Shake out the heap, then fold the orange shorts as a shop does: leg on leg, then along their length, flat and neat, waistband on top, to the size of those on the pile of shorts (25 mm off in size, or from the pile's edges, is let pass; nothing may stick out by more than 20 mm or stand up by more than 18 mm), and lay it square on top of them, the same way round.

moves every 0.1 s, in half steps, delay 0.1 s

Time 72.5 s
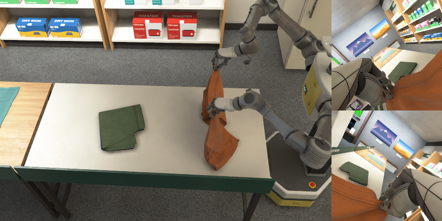C551 R555822589466594505407466513000t517542634i526555636m504554635r489551631e630778665 L546824511468594507592533479000t517457634i526442636m506440636r489448632e644795433

R528420501501496510500t506545474 L543420498501494510500t506456474e525476497
R529424502501498510500t506545474 L542420497501494510500t506456474e525476497
R531424503501498510500t506545474 L540422499501494510500t506456474e522478499
R531426503501498510500t506545474 L540424499501494510500t506456474
R532428501501496510500t506545474 L539426501502494508500t506456474
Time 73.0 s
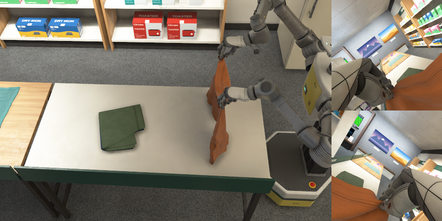C551 R561802589458591505410458510000t517542634i526555636m504554635r489551631e637771667 L556804510459591506590542485000t517457634i526442636m505440636r489448632e651789431

R533430499501496510500t506545474 L538428500502494508500t506456474
R532434501501498510500t506545474 L536430498501494510500t506456474
R532436501501498510500t506544474 L534434497501494510500t506456474
R532438501502498508500t506544474 L533436499502496508500t506456474
R532442501500498507500t506544474e526478499 L532438501500496507500t506456474
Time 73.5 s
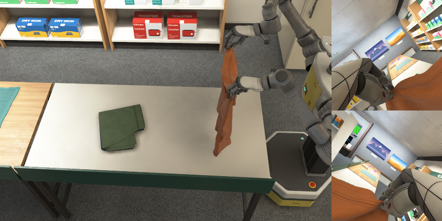C551 R568786589451587504413451508000t517542634i526555636m504554635r489551631e643766668 L564788509452587505587548490000t517457634i526442636m505440636r489448632e654787431

R532444501500498507500t506544474 L531442500500496507500t506456474
R531448500500498507500t506544474 L528444501500496507500t506456474e509482508
R528452501500498507500t506544474 L526448499500496507500t506456474
R525456501500498507500t506544474 L525454501500496507500t506456474
R525460501501498505500t506544474 L522458502501496505500t506456474
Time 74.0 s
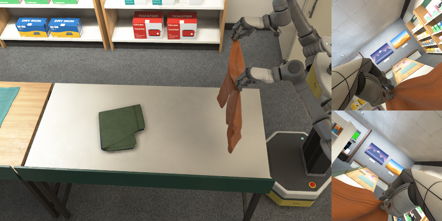C551 R575773589445584504417445506000t517542634i526555636m504554635r489551631e649761668 L571773509446584504584554493000t517457634i526442636m505440636r489448632e657783432

R519472500t506544474 L518468501500496504500t506456474
R511486502501500503500t506544474 L511484502501498503500t506456474
R503496502t506544474 Lt506456474
Rt506544474 L502498501t506456474
Rt506544474 Lt506456474
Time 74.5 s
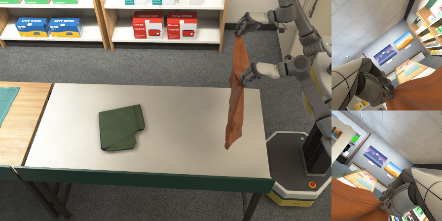C551 R578767589443582504418443505000t517542634i526555636m504554635r489551631e651760668 L574767508443582504582557495000t517456634i526442636m505440636r489448632e658781433

Rt506544474 Lt506456474
Rt506544474 Lt506456474
R506496501t506544474 Lt506456474
R506496501t506544474 Lt506456474
Rt506544474 Lt506456474
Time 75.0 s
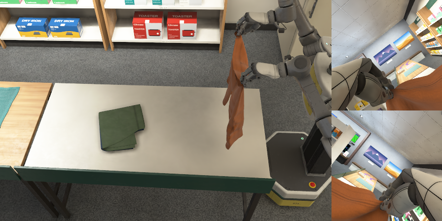C551 R579767589443582504418443505000t517542634i526555636m504554635r489551631e651759668 L574767508443582504582557495000t517456634i526442637m505440636r489448632e658781433

Rt506544474 Lt506456474
Rt506544474 Lt506456474
Rt506544474 Lt506456474
Rt506544474 Lt506456474
Rt506544474 Lt506456474
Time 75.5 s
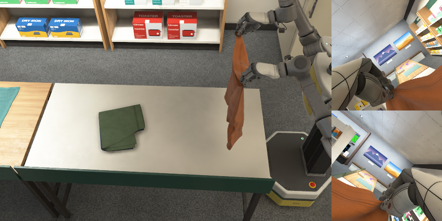C551 R579767588443582504418443505000t517542634i526555636m504554635r489551631e651759668 L573767508443582504582557495000t517456634i526442637m505440636r489448632e658781433

Rt506544474 Lt506456474
Rt506544474 Lt506456474
Rt506544474 Lt506456474
Rt506544474 Lt506456474
Rt506544474 Lt506456474
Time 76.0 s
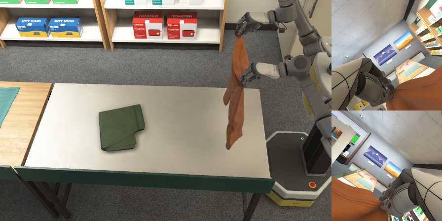C551 R579767588443582504418443505000t517542634i526555636m504554635r489551631e651759668 L573767508443582504582557495000t517456634i526442637m505440636r489448632e658781433

Rt506544474 Lt506456474
Rt506544474 Lt506456474
Rt506544474 Lt506456474
Rt506544474 Lt506456474
Rt506544474 Lt506456474
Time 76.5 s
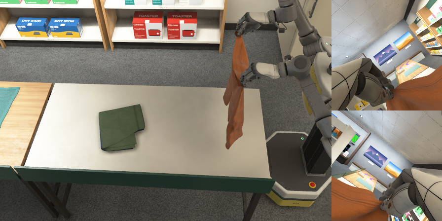C551 R579767588443582504418443505000t517542634i526555636m504554635r489551631e651759668 L573767508443582504582557495000t517456634i526442637m505440636r489448632e658781433

Rt506544474 Lt506456474
Rt506544474 Lt506456474
Rt506544474 Lt506456474
Rt506544474 Lt506456474
Rt506544474 Lt506456474
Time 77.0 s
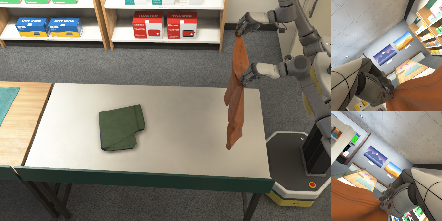C551 R579767588443582504418443505000t517542634i526555636m504554635r489551631e651759668 L573767508443582504582557495000t517456634i526442637m505440636r489448632e658781433

Rt506544474 Lt506456474
Rt506544474 Lt506456474
Rt506544474 Lt506456474
Rt506544474 Lt506456474
Rt506544474 Lt506456474
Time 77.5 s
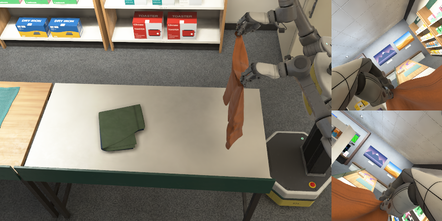C551 R579767588443582504418443505000t517542634i526555636m504554635r489551631e651759668 L573767508443582504582557495000t517456634i526442637m505440636r489448632e658781433

Rt506544474 Lt506456474
Rt506544474 Lt506456474
Rt506544474 Lt506456474
Rt506544474 Lt506456474
Rt506544474 Lt506456474
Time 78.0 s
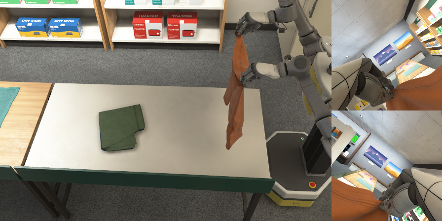C551 R579767588443582504418443505000t517542634i526555636m504554635r489551631e651759668 L573767508443582504582557495000t517456634i526442637m505440636r489448632e658781433

Rt506544474 Lt506456474
Rt506544474 Lt506456474
Rt506544474 Lt506456474
Rt506544474 Lt506456474
Rt506544474 Lt506456474
Rt506544474 Lt506456474
Rt506544474 Lt506456474
